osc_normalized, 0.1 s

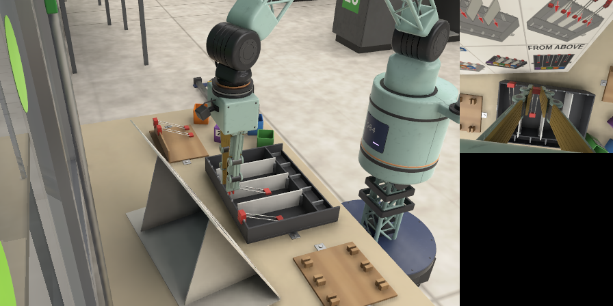R 829 319 109, 0 -1 -100, 0 -100 1, 21. Camera 1158 1164 754, -30 -79 -53, -94 35 1

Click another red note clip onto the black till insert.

[0.000, 0.000, 0.000, 0.000, 0.000, 0.000, 1.00]
